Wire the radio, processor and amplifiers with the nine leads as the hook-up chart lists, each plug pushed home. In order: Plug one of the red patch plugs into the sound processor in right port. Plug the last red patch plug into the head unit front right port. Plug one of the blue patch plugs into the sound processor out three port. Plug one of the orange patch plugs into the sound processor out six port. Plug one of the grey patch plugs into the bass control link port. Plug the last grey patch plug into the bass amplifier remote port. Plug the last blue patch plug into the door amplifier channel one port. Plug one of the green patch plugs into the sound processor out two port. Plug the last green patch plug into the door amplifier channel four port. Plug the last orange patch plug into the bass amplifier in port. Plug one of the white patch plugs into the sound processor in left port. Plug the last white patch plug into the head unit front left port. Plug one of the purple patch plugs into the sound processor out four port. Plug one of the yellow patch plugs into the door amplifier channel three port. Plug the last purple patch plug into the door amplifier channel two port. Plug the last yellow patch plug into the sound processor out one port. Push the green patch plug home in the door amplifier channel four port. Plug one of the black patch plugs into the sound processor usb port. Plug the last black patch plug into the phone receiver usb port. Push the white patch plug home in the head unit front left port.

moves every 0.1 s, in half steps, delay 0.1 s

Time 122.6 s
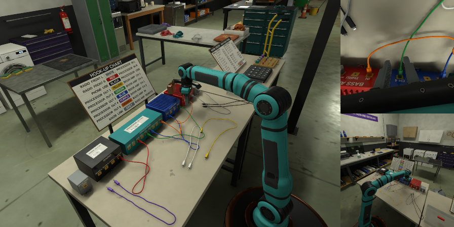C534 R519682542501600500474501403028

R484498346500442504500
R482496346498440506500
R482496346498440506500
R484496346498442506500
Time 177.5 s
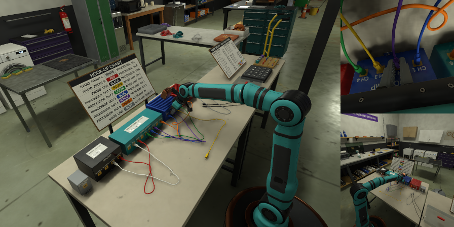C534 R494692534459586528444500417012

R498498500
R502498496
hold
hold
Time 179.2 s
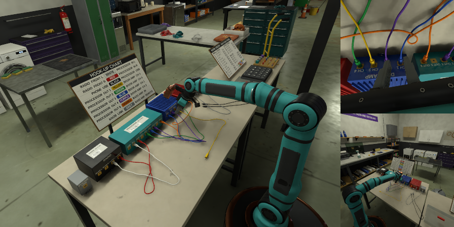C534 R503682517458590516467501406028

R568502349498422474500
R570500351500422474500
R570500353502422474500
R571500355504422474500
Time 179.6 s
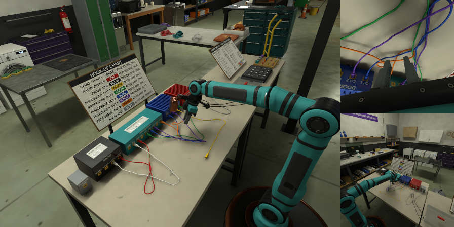C534 R514682491470595498514502401028

R569500357508422475500
R569502357512422477500
R569500359514422479500
R569506365516424481500
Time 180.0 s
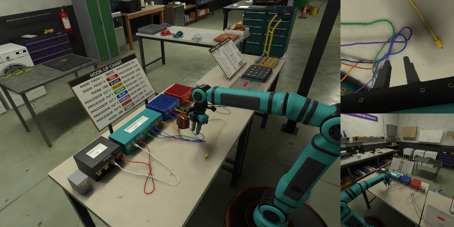C534 R526682466487599493558502419028

R559528386513434485500
R545552411511448489500
R526562448507470492500
R512554475
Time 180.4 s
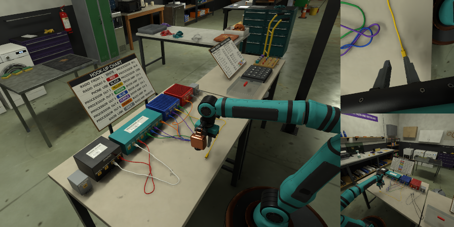C534 R536687445498600499586501450028

R505532492
hold
hold
hold
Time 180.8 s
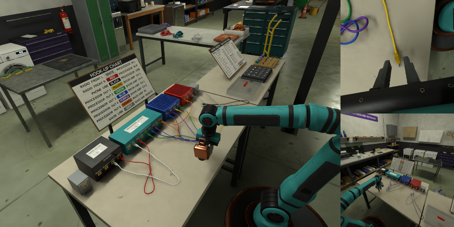C534 R538694442500600501589500455028

hold
hold
hold
R502498500
R502500502
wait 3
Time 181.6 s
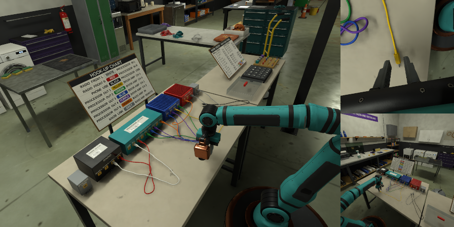C534 R538694442500600501589500455028

R500512500
R500524500500502500500
R500536500
R502534498
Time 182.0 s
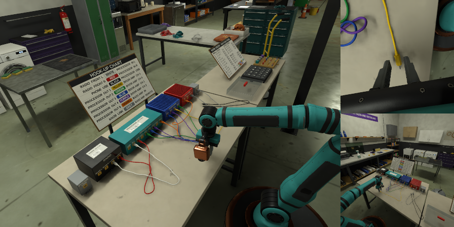C534 R538697443500600501589500454028

R502524498
R502514498500500502472
hold
R502500500
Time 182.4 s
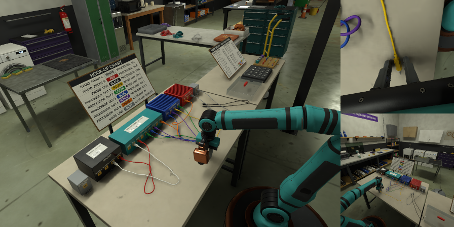C534 R538702442500600500589500454016

hold
R500496500
R498482500
R494462502
R486428505
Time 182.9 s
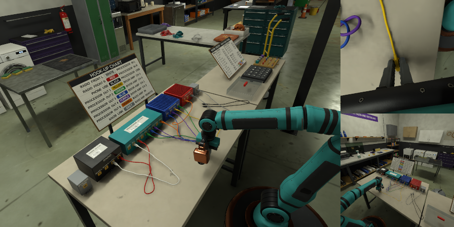C534 R537701442500600500589501454012

R473398508500504500500
R455378513500516500500
R436376519500532500500
R414394527500556500500
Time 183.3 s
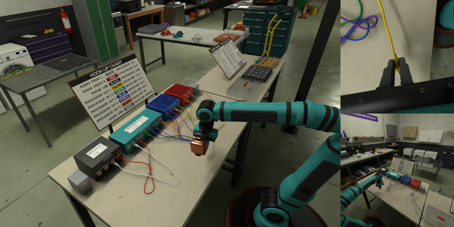C534 R533686444499600500587501451012

R393418534500576500500
R379446539500590500500
R372468540500598500500
R370486540500600500500
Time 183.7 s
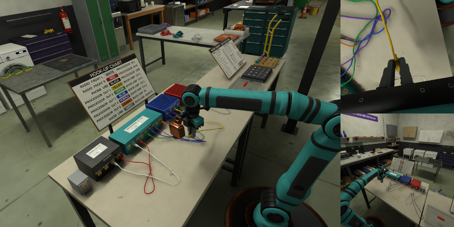C534 R515670449500600500560500420012

R366502542500600502500
R362518541500596502500
R362530543500594502500
R366542542502590502500
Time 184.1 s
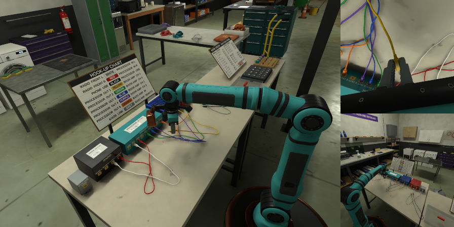C534 R492669457500600500504500400012

R374552540502584500500
R391564536502568500500
R411576531500550502500
R438584527500528502500
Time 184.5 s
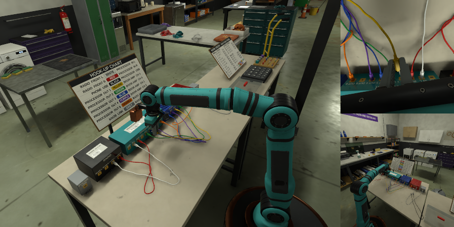C534 R469677464501600500454500411012

R456582525
R468558522
R472530520
R483506513
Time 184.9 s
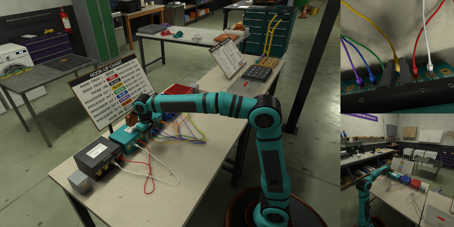C534 R459692469500600500443500418012

R492500505
hold
hold
hold
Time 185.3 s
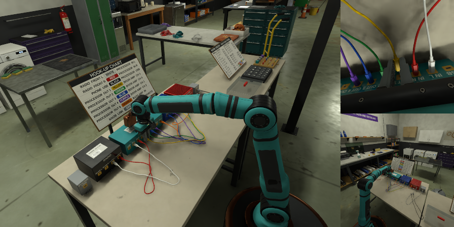C534 R457693470500600500443500418012

R500500502500502500500
R496500504
R492500505
R487498509
R481498515
